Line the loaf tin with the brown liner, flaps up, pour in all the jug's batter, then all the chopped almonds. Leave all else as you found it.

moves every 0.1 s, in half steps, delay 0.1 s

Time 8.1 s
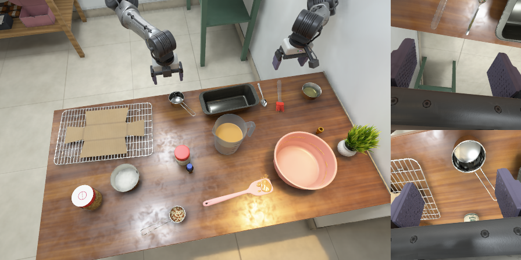C563 R471688404500600500598500519094e424648470 L590674412500600500402500481094e630657477

hold
B504500495
B513500481
B525500463
B536501447
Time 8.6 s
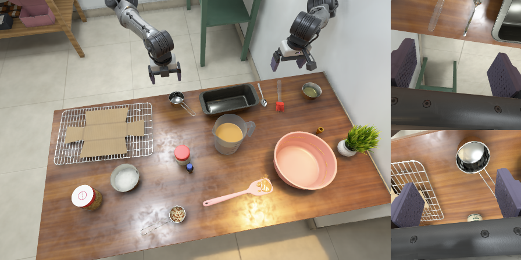C563 R466688403500600500599500514094e422648471 L585675406500600500401500486094e628657468

B544502437
B547504433
B544506436
B537507444
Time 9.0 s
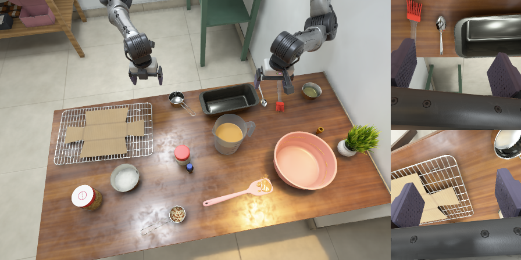C563 R445687400500600500600500493094e417648476 L562674378500600500400500507094e618657435

B527507458
B515504476
hold
hold
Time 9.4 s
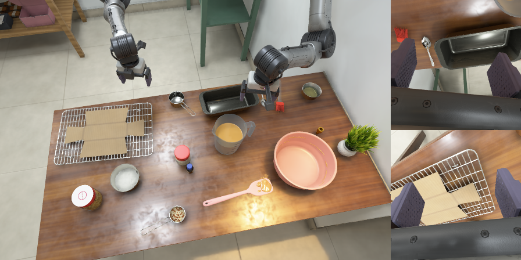C563 R439687400500600500599500487094e416648479 L554674371500600500401500513094e613657421

hold
hold
hold
hold
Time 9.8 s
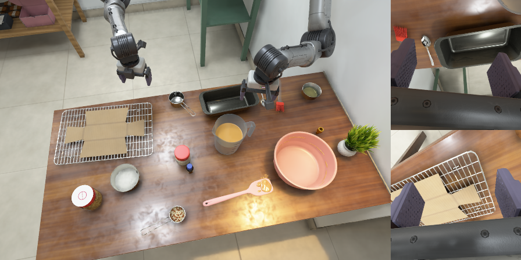C563 R440688401500600500599500487094e416648479 L555674372500600500401500513094e613657422

hold
hold
hold
R495506493497498503460
